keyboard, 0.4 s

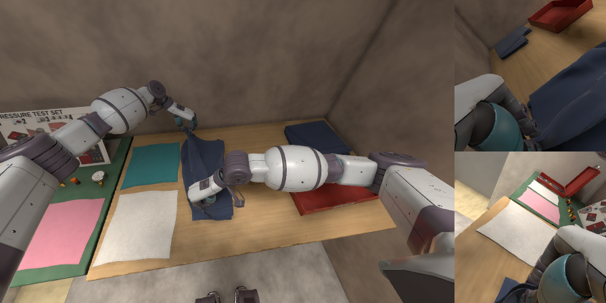R -98 610 232, -7 100 -2, -99 -7 -7, 0, tips 21 46 154, 25 66 155, 9 56 79. L -209 584 633, 1 100 0, -100 1 -9, 0, tips 22 -45 153, 32 -62 155, 6 -61 153. Base. Camera 696, 0 77 64, 100 0 0

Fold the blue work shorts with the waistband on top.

R> a9 f12 L> a15 f21 s1 e1
